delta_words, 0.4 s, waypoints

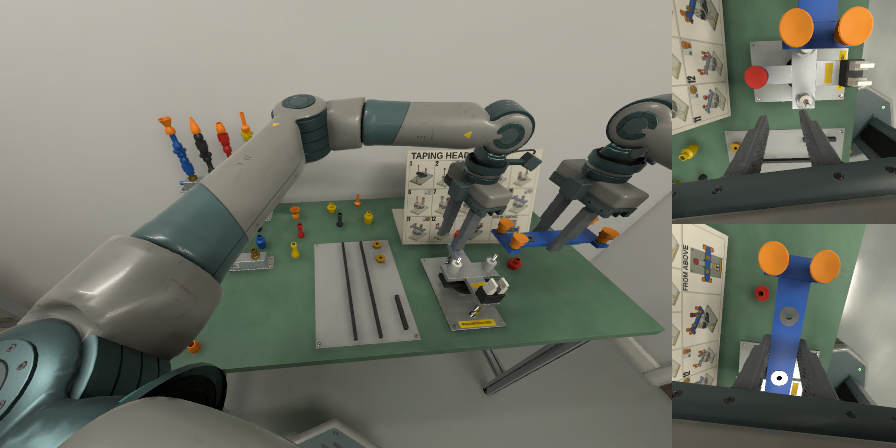R 483 383 372, 1 100 1, 7 1 -100, 37. L 277 399 393, 1 100 0, 20 0 -98, 45. Base. Head 26 42. Camera 579, 0 67 74, 100 0 0

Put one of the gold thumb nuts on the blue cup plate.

R left 123 down 3 near 10 tipaway 0 close 12 L left 117 down 31 away 52 ccw 11 tipleft 1 close 5 B500500500
